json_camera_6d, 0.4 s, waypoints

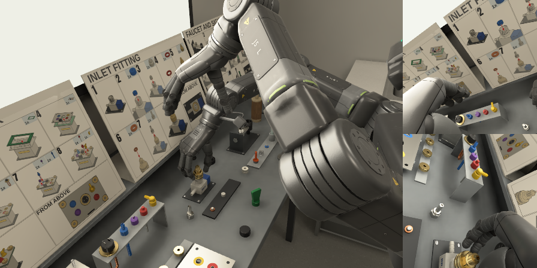R -9 109 932, 6 86 50, -83 32 -45, 34, tips 15 22 125, 23 71 125, 6 71 126, -10 40 66, -21 39 60. L -3 -56 665, 7 86 51, 97 6 -23, 96, tips 15 12 123, 21 -106 124, 4 -106 125, -13 -107 122, -28 -104 102. Base. Camera 638, -6 -86 -51
{"right": {"position": [-0.009, 0.109, 0.932], "rotation": [0.553, 0.389, -0.737, -0.831, 0.324, -0.453], "gripper": 0.034, "thumb": [0.015, 0.022, 0.125], "index": [0.023, 0.071, 0.125], "middle": [0.006, 0.071, 0.126], "ring": [-0.010, 0.040, 0.066], "little": [-0.021, 0.039, 0.060]}, "left": {"position": [-0.003, -0.056, 0.665], "rotation": [0.230, -0.506, 0.831, 0.971, 0.062, -0.231], "gripper": 0.096, "thumb": [0.015, 0.012, 0.123], "index": [0.021, -0.106, 0.124], "middle": [0.004, -0.106, 0.125], "ring": [-0.013, -0.107, 0.122], "little": [-0.028, -0.104, 0.102]}, "base": [0.000, 0.000, 0.000]}

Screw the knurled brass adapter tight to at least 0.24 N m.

{"right": {"position": [-0.008, 0.110, 0.934], "rotation": [0.553, 0.389, -0.737, -0.831, 0.324, -0.452], "gripper": 0.026, "thumb": [0.015, 0.027, 0.125], "index": [0.023, 0.068, 0.125], "middle": [0.006, 0.066, 0.126], "ring": [-0.010, 0.040, 0.066], "little": [-0.021, 0.039, 0.060]}, "left": {"position": [-0.003, -0.056, 0.665], "rotation": [0.230, -0.507, 0.831, 0.971, 0.062, -0.232], "gripper": 0.096, "thumb": [0.015, 0.012, 0.123], "index": [0.021, -0.106, 0.124], "middle": [0.004, -0.106, 0.125], "ring": [-0.013, -0.107, 0.122], "little": [-0.028, -0.104, 0.102]}, "base": [0.000, 0.000, 0.000]}
